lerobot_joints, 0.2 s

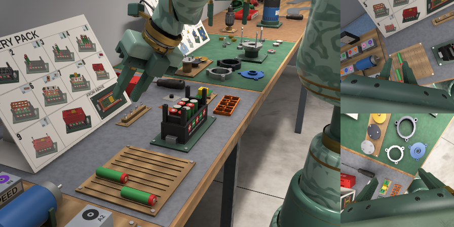R joints 99 43 -117 98 -111 79 -104, 464 -242 204, 0 0 -100, -71 -71 0, 110. L joints 73 92 -102 131 52 -64 51, 359 426 193, 50 15 -86, -37 -85 -37, 29. Torso joints 458. Base. Camera -82 947 467, 50 -76 -42, -84 -55 0
{"right_j1.pos": 98.8, "right_j2.pos": 43.4, "right_j3.pos": -116.8, "right_j4.pos": 97.9, "right_j5.pos": -111.0, "right_j6.pos": 79.1, "right_j7.pos": -104.1, "right_grip.pos": 100, "left_j1.pos": 72.9, "left_j2.pos": 91.9, "left_j3.pos": -102.4, "left_j4.pos": 131.3, "left_j5.pos": 51.7, "left_j6.pos": -64.1, "left_j7.pos": 50.5, "left_grip.pos": 26, "t1.pos": 457.9, "forward.pos": 0.0, "left.pos": 0.0, "turn_left.pos": 0.0}

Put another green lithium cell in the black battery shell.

{"right_j1.pos": 98.8, "right_j2.pos": 43.3, "right_j3.pos": -116.8, "right_j4.pos": 97.8, "right_j5.pos": -111.0, "right_j6.pos": 79.2, "right_j7.pos": -104.2, "right_grip.pos": 100, "left_j1.pos": 67.1, "left_j2.pos": 91.7, "left_j3.pos": -109.4, "left_j4.pos": 123.2, "left_j5.pos": 24.8, "left_j6.pos": -45.4, "left_j7.pos": 76.4, "left_grip.pos": 26, "t1.pos": 457.8, "forward.pos": -0.1, "left.pos": 0.1, "turn_left.pos": 0.0}
